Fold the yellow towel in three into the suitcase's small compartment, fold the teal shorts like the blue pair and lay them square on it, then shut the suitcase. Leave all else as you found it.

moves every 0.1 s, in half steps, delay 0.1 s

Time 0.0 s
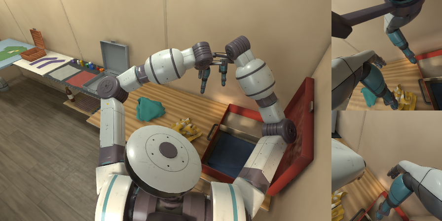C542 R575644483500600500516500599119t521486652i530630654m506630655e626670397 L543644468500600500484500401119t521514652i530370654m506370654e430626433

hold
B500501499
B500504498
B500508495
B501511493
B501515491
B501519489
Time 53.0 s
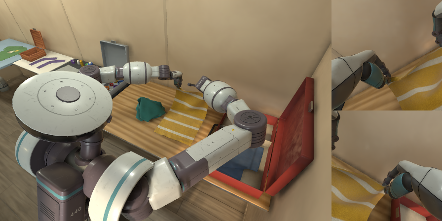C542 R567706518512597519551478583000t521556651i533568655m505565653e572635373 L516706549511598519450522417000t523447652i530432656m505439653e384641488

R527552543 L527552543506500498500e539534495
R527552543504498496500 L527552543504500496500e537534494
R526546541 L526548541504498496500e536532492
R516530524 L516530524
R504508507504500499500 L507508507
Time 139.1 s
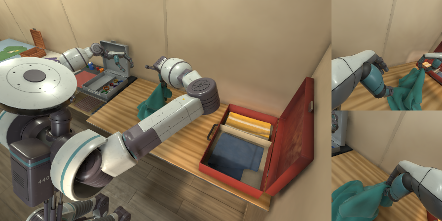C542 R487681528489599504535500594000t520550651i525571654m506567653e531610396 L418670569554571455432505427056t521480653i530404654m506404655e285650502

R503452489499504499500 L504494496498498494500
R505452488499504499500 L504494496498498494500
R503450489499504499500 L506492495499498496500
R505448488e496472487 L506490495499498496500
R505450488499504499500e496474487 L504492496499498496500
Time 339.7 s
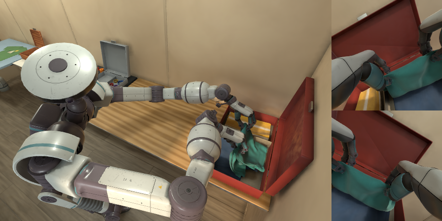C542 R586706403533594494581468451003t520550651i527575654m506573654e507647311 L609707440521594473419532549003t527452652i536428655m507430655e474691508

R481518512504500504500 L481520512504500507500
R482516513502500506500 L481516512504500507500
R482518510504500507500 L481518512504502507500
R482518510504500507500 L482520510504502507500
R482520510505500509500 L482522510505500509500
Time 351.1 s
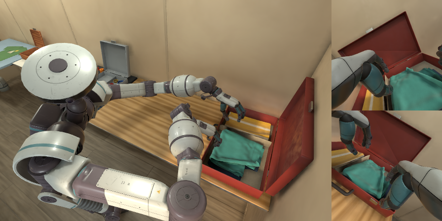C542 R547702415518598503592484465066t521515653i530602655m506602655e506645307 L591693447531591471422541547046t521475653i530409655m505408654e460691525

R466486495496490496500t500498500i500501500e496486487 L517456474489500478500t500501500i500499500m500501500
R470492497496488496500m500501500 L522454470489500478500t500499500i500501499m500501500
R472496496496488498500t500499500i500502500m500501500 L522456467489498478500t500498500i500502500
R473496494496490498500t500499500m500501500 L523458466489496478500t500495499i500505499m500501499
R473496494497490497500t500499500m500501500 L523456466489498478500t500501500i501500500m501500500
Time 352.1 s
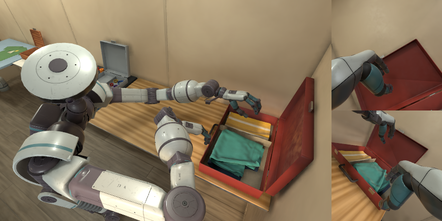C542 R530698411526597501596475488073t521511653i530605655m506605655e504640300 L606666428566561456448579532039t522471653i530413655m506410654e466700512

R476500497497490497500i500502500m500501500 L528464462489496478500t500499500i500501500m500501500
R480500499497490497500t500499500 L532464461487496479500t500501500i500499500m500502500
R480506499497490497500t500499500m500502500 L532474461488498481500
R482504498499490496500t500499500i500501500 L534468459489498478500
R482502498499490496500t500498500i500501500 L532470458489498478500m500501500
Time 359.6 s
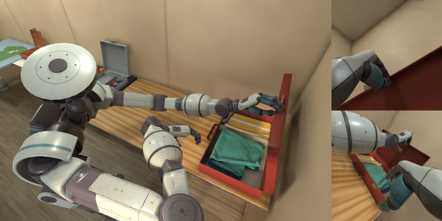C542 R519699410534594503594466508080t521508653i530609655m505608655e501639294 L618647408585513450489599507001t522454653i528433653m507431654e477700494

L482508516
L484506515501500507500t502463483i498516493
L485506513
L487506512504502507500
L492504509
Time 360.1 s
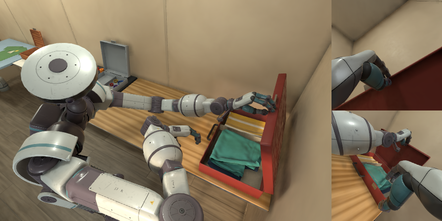C542 R519699410534594503594466508080t521508653i530609655m505608655e501639294 L613648411585514450488599508003t522455654i529433653m507431654e473705496

hold
hold
hold
L506500500505500512500t500480493i500508497m500506498
L509498498509500516500t500501500i500501500m500501500
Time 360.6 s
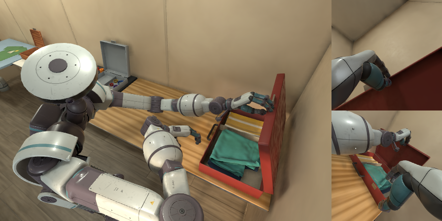C542 R519699410534594503594466508080t521508653i530609655m505608655e501639294 L612648412585517450486599509004t522456654i529433653m507430654e473706495

L507498499510502518500i500499500m500499500e505516466
L507498502509502519500t500499500i500501500m500500499
L506498500509502519500i500501499m500500499
L506498500509500516500t500498499i500501499
L507498499509500516500t500501499i500497499m500497500
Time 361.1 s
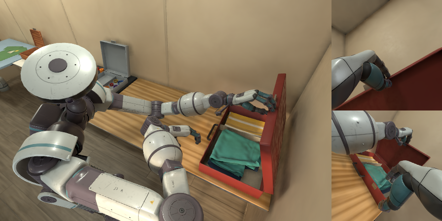C542 R519699410534594503594466508080t521508653i530609655m505608655e501639295 L613647411580534451471594518010t522459654i529430653m507427654e474710486

L507498499510500518500t500500499i500498500m500499500
L507498499512498519500t500503499i500495500m500496500
L506496498512498519500t499502499i500494501
L506496495510500518500t499505500i501490501m499494500
L506496495510500518500t499502500i501493501
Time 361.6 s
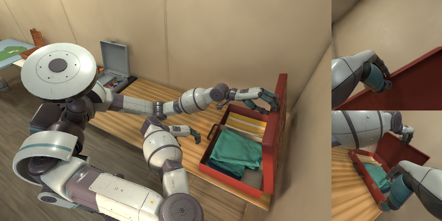C542 R519699410534594503594466508080t521508653i530609655m505608655e501639295 L615647411573552456455585527023t522463653i529420654m506420654e479706481

L506496495512500519500t500504500i501494501m499493500
L506494495512500519500t500502500i500498500m500497500
L507494496512500516500t500505500i500496500m500495500
L506496495512500516500t500502500i500498500m500499500
L506498495510500518500t500505500i500495500m500497500
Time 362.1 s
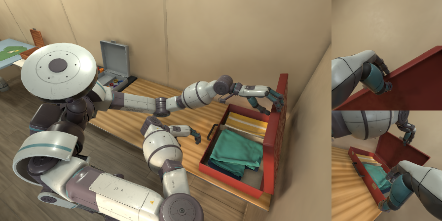C542 R519699410534594503594466508080t521508653i530609655m505608655e501639295 L616646410563568463442574535034t521468653i530415655m506413655e485697481

L506500495510502518500t500503500i500497500m501500500
L506502495510502518500t500506500i500495500m500497500
L504504496510500518500t500503500i500498500
L506508495510500518500t500505500i500495500m500497500
L506510495510500518500t500502500i500497500m500500499
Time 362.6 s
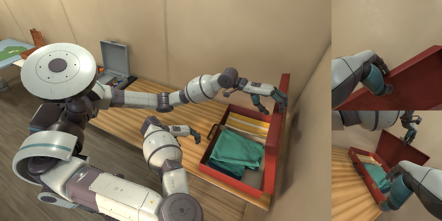C542 R519699410534594503594466508080t521508653i530609655m505608655e501639295 L616646410552580469432561541048t521474653i530408655m505404655e490687481

L506512495509500516500t500505500i500495500m501498500
L504514496508500515500t500503500m501501500
L506516498508502515500t500504500i500496500m501501500
L504518496509502516500
L497524500509500513500m500505500
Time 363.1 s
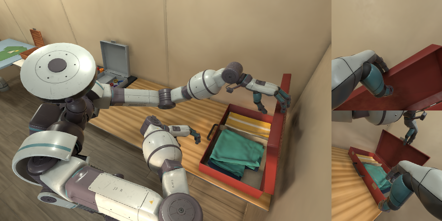C542 R519699410534594503594466508080t521508653i530609655m505608655e501639295 L615646411543586474426550544058t521479653i530401655m506398654e493679480

L493530504508500512500m500507500
L497530503i500501500m501509500
L504530499m501510500
L509530495i500501500m501511500
Li500501500m501511500
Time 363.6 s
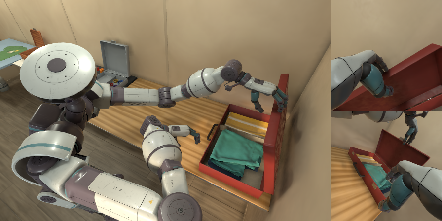C542 R519699410534594503594466508080t521508653i530609655m505608655e501639294 L613646412543587476425549545057t521479653i530403654m506401654e493679481

L509528495t500501500i500501500m500505500
L509522495504502510500i500500501m500501500
L509512495m500502500
L509502495i500501500m500503501
L507494493t501502500i500501500
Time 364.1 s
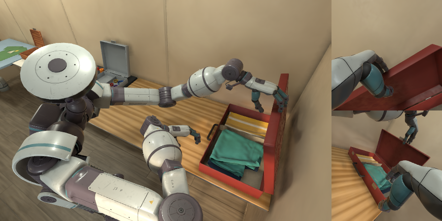C542 R519699410534594503594466508080t521508653i530609655m505608655e501639294 L614645411540589476424546546056t521480653i530403655m506403654e493677481

L510492491502500506500
L516492488502500506500t500502500i500499500m501500500
L519492486504500504500i500499500m501499500
L519496486503500503500t500501500m500498500
L515502490503500503500
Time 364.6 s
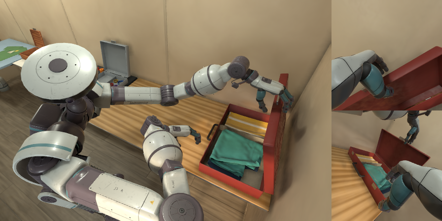C542 R519699410534594503594466508080t521508653i530609655m505608655e501639294 L618643409536591478422542547060t521483653i530402655m506403655e497670476

L512506492503500503500
L509510495503500503500m500499500
L510512496501500504500t500499500
L509514495
L507516493501500501500t500498500i500501500m500501500
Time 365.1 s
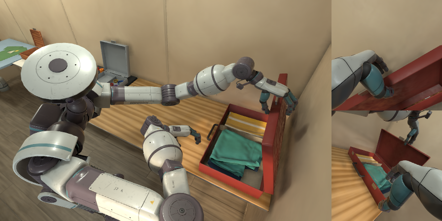C542 R519699410534594503594466508080t521508653i530609655m505608655e501639294 L620646407533592479421539548060t521482653i530402655m506402655e498668473

L509518495
L507516496501500501500
L503512497
hold
hold
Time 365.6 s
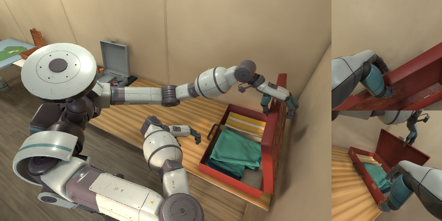C542 R519699410534594503594466508080t521508653i530609655m505608655e501639294 L622649407532593480421538548058t521482653i530403655m506403655e498669472

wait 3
L501498501
hold
L500500500
hold
hold
L494502502t500499500m500501500
L488504508t500498500i500501500
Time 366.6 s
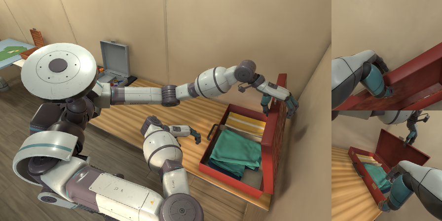C542 R519699410534594503594466508080t521508653i530609655m505608655e501639294 L621649407532593480421538548058t521481653i530403655m506403655e498669472

L485506510t500497500i500502500
L484506512499500499500t500494499i500505499m500502499
L478510514t501489499i500507499m500504499
L473512518499500499500m500503499
L469512519497500497500
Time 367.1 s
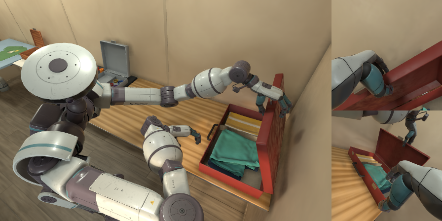C542 R519699410534594503594466508080t521508653i530609655m505608655e501639294 L616652410534592480421539547043t522472652i530410654m506407654e495675478

L466514522497500497500t499506501i500497501m500500501
L463518525497500497500t499508501
L462522526497500497500t499508501
L459526526497500497500t499505500
L459528526498500494500t499502500
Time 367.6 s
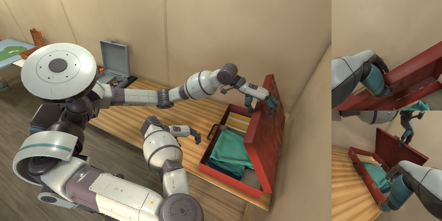C542 R519699410534594503594466508080t521508653i530609655m505608655e501639294 L605657416537590478423544546053t521481654i530407655m506407655e487687487

L462528526498500494500
L463528525496500496500t500498500
L465530523496502496500t500497500
L465534523496502496500t500496500
L465532523496500496500t500495500
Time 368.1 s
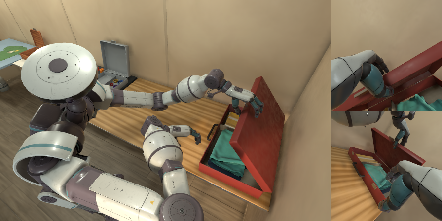C542 R519699410534594503594466508080t521508653i530609655m505608655e501639294 L595665423543587475426550545053t521481654i530407655m506407655e477699496

L465534523495500494500
L466536522496500493500t500496500
L468538521496500493500t500496499
L469538519493500493500
L471540518493500493500i500499500
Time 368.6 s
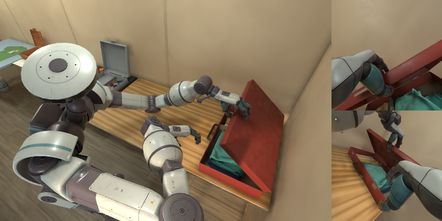C542 R519699410534594503594466508080t521508653i530609655m505608655e501639294 L586675428549582471429557542050t521477653i530407655m506407655e463712503

L471540518496500493500
L472542517496500493500t500499500m500499500
L475542517495500494500
L476544516495500494500t501500500i500499500
L478544514496502493500
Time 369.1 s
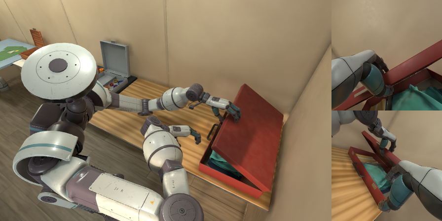C542 R519699410534594503594466508080t521508653i530609655m505608655e501639294 L578687433555576467434565539052t521478653i530406655m506406655e448722508

L478546514498500494500t500501500m500499500
L479546513498500494500
L481546512496500496500i500499500m500499500
L485542510496500496500t500499500
L488538508496500496500t500499500i500499500m500499500
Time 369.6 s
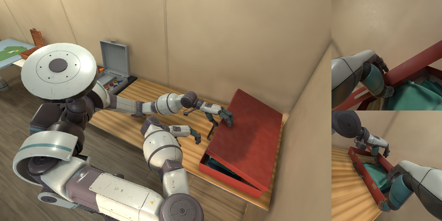C542 R519699410534594503594466508080t521508653i530609655m505608655e501639294 L573699436560572464438570537055t522480653i530405655m506405655e436729510

L490534506497500497500
L491532505499500496500i500499500
L493524504
L494520502499500499500
L496514504
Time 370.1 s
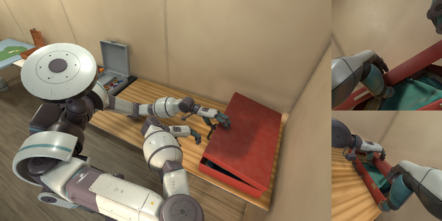C542 R520700409534594503594466508080t521508653i530609655m505608655e501639294 L572705436562569463441572536057t521482653i530404655m506404655e429731512

hold
hold
Lt500496500
hold
Lt500496499e502476533
L496504501e508448563
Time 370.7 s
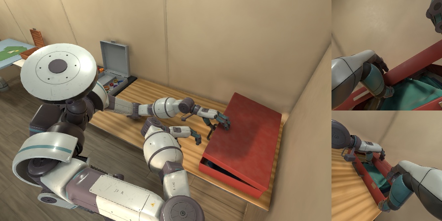C542 R519700410533594503594466508080t521508653i530609655m505608655e501639294 L571707437562570463440572536056t521480653i530404655m506404655e429730514

Le514430570
Le512430564
Le512434556
Lt500497500e514438549
Le514440543
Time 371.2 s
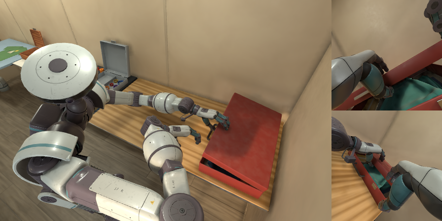C542 R519699410534594503594466508080t521508653i530609655m505608655e501639294 L571706437562570463440572536056t521481653i530404655m506404655e432713530

Le515444538
Le515446532
L500500497e514448528
Lt500497501e513450523
Le510462518
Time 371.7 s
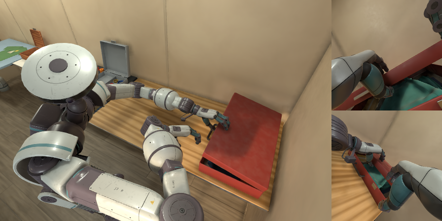C542 R519699410534594503594466508080t521508653i530609655m505608655e501638294 L571706437562569463440572536057t521481653i530404655m506404655e435699539

hold
Lt501496500
hold
hold
L500504500t501496499
L499510501499500499500
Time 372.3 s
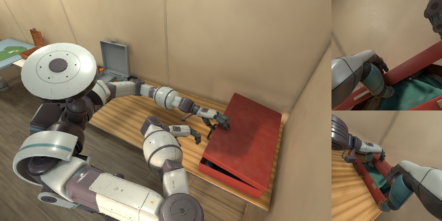C542 R519699410534594503594466508080t521508653i530609655m505608655e501639294 L571707437562569463440572536056t521480653i530404655m506404655e436697540

L497514503
L496514501
L497512500
L496514501500500497500t501498500
L494514502
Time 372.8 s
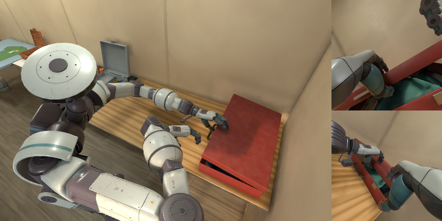C542 R519699410534594503594466508080t521508653i530609655m505608655e501639294 L570711438563568462442573535055t521479653i530404655m506404655e433700539

L496514504499500499500
L494516502
L494516502499500499500
L496512504t500498500
L496512504
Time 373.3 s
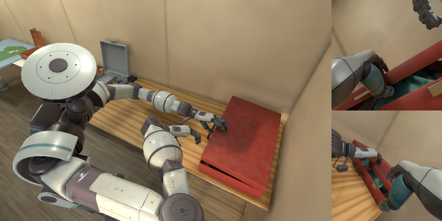C542 R519699410534594503594466508080t521508653i530609655m505608655e501639294 L569715439564567462443574535056t522480653i530404655m506404655e430704538

L494510502
L493512504
L491510505501500501500
L491508505503500503500t499498500
L491508505504500507500
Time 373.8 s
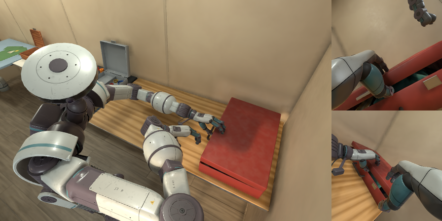C542 R519699410534594503594466508080t521508653i530609655m505608655e501639294 L567718440563568462442573535056t522480653i530404655m506404655e428705538

L493508504505500509500
L493506504506500510500
L493506504508500512500
L494500502508500512500t500498499
L496500501508500512500t500501500
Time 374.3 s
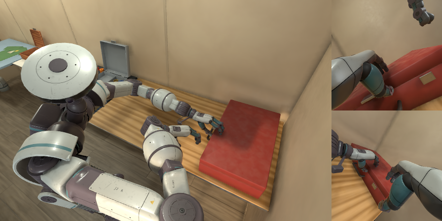C542 R519699410534594503594466508080t521508653i530609655m505608655e501639294 L565720441556576467435565539054t521478653i530404655m506404655e431696543

L499498501506500513500
L499498501505502512500
L499498501504502507500
L499500501503500503500
hold
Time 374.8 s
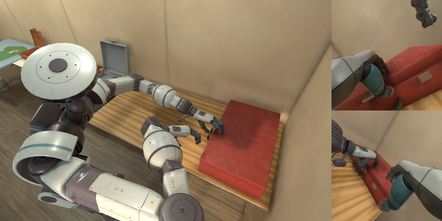C542 R519699410534594503594466508080t521508653i530609655m505608655e501639294 L564720441550581470431559542056t521480653i530404655m506404655e434689545

hold
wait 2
L500502500501500501500
L500504500503500503500
L501506499501500504500
L501506499501500504500
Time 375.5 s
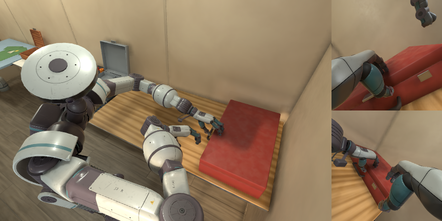C542 R519699410534594503594466508080t521508653i530609655m505608655e501639294 L564720441549582471430557542056t521480653i530404655m506404655e435688545

L500508500503500503500
L500510500503500503500
L500514500
L501516499501500504500
Lm500503500
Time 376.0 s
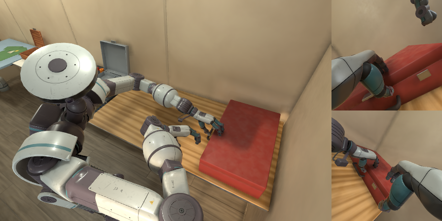C542 R519699410534594503594466508080t521508653i530609655m505608655e501639294 L564721441548583472429556543057t521480653i530403655m506401654e435688545

hold
hold
R501498499t500499500i500501500m500502500 L500502500t500502500i500499500m500503501
Rt500498500 L499490501m500502501e507478507
R501496499t500498500i500502500m500502500 L497480503t500503500i500497499m500501500
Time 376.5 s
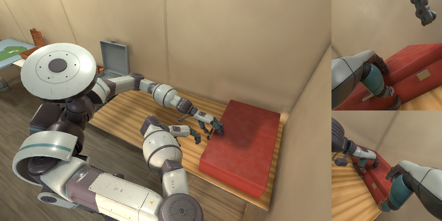C542 R519699410534594503594466508082t521507653i530609655m505610655e501639294 L564720442547584472428555543059t521482653i530402655m506403655e436686545

R499494499 L494470502t500501500i500499500
R497492497t500497500i500503500m500503500 L487466506501500501500t500504500i500496500m500495500
R497490497t500498500i500501500m500502500 L480468510503498503500t500501500i500499500m500498500
R497490497t500495500i500504500m500504500 L475468511t501504500i500497500m500496500
R497490497t500498500i500502500m500501500 L477466510501498504500t501501500i500499500m500499500
